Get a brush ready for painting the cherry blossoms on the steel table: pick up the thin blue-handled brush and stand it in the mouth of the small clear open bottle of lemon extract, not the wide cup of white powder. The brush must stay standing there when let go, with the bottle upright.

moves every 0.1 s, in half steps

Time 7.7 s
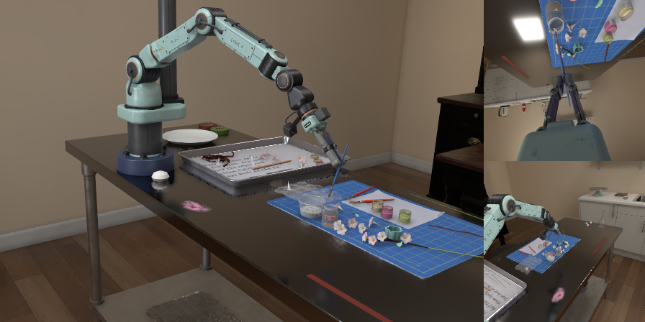C517 R553577520551574456564501577005e481510582

hold
hold
hold
R500502500
R500510500496500502500
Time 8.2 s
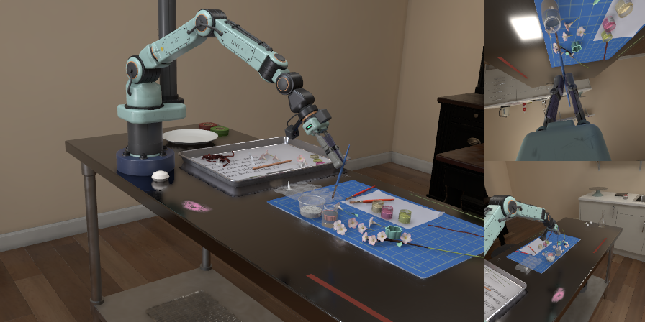C517 R554578520552573456564500577005e481511582

R500518500493500503500
R499530503
R497542503
R495552504
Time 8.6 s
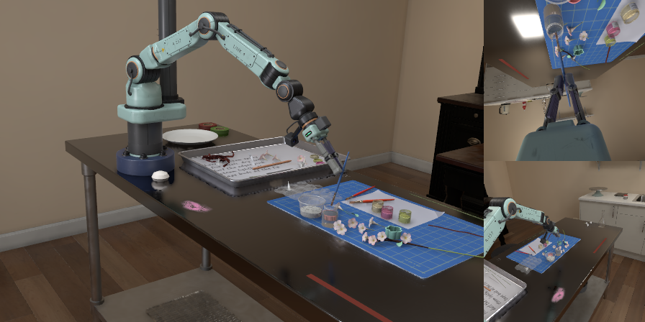C517 R553583520551573454564503577005e482513582

R493558505
R493554505
R493544505
R495530504
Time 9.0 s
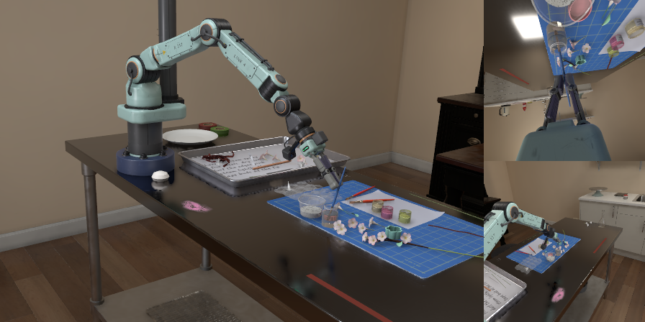C517 R552591521551573454564503577005e484517581

hold
hold
hold
hold
R500500500500500500516
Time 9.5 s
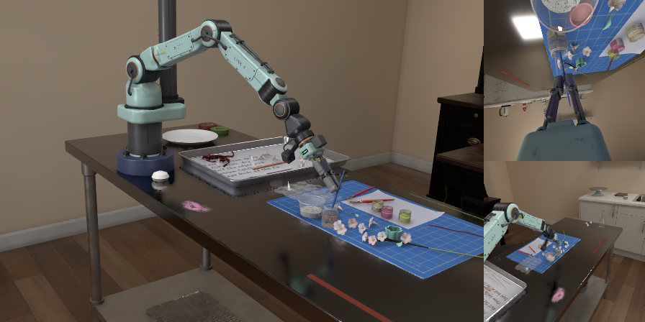C517 R552592521551573454564503577005e484517581

hold
hold
hold
R498496501500500500507
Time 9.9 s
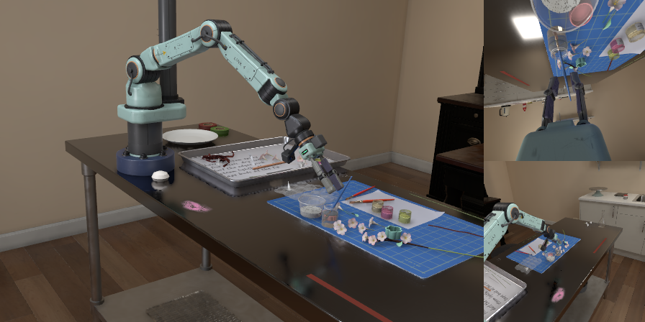C517 R552592521551573454564503577024e484517581

R491486508
R483470516500500500511
R473446527
R464428533500500500511
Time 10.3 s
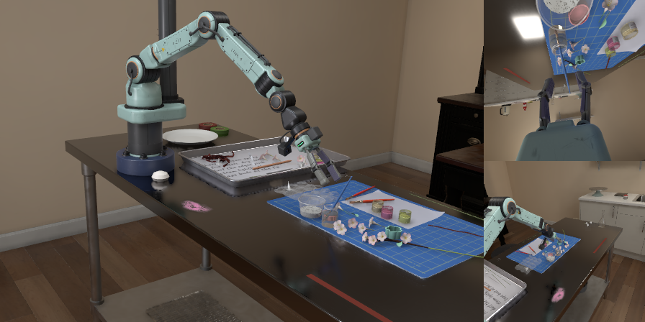C517 R549587524551573454564503576042e482512582

R461414536
R462410534500500500506
R468416531
R472426525
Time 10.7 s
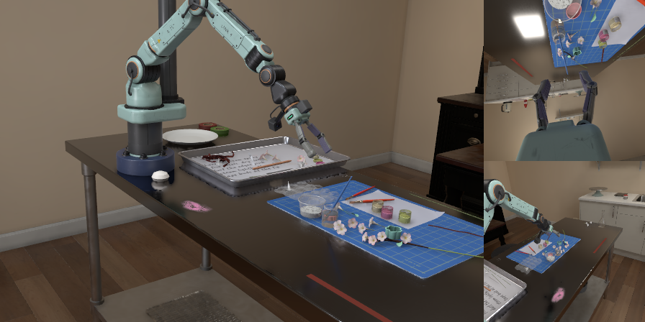C517 R543573529551572454564503576053e476499588

R478442520
R484456513
R491472508
R495486504501500502503
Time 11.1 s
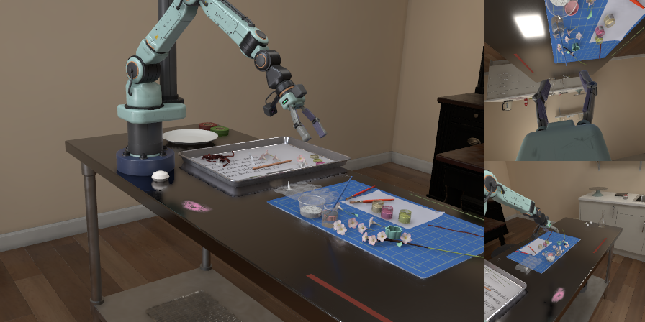C517 R541566531551573454564503576053e472493591

hold
hold
hold
hold
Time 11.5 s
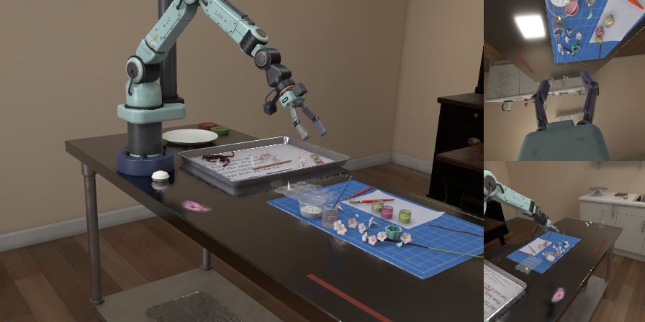C517 R541566532550573454564504577056e472493592

hold
hold
hold
hold
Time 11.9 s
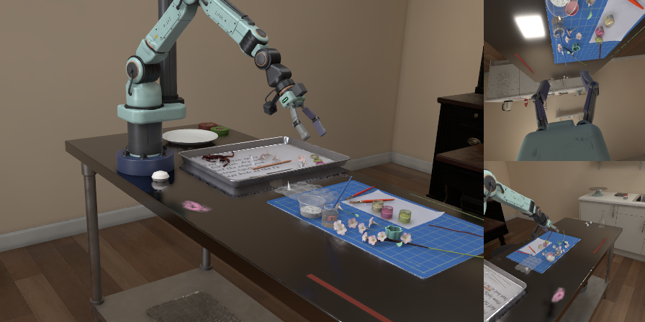C517 R541566532550573454564504576056e472493592

hold
hold
hold
hold
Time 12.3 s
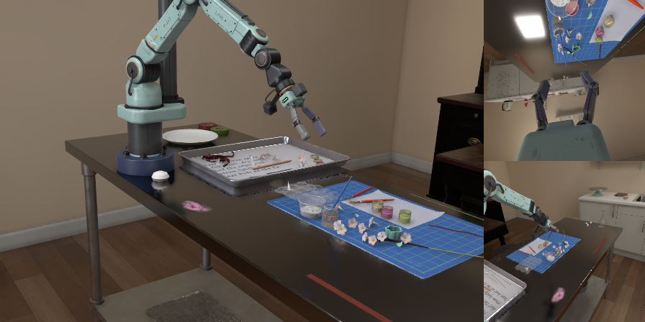C517 R541566532550573454564504576056e472493592

done
